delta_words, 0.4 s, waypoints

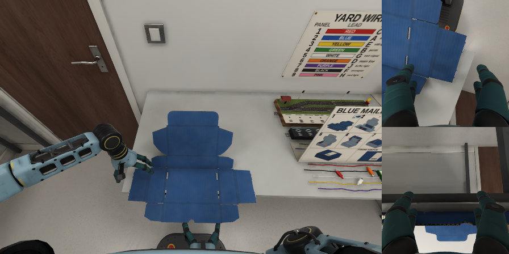R 41 736 84, 2 47 88, -100 0 2, 112, tips 19 -66 131, 19 66 131, -19 66 131, -19 -66 131. L -222 640 254, 13 99 -10, -97 10 -22, 112, tips 18 66 132, 19 -66 131, -19 -66 131, -19 66 131. Base. Head 1 53. Camera 1505, 0 80 60, 100 0 0

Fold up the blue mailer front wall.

R right 0 tipaway 0t500500500i500499500m500500500r500500500 L right 133 down 32 near 8 tipaway 8 cw 14 tipleft 7t500500500r500501500 B500500500
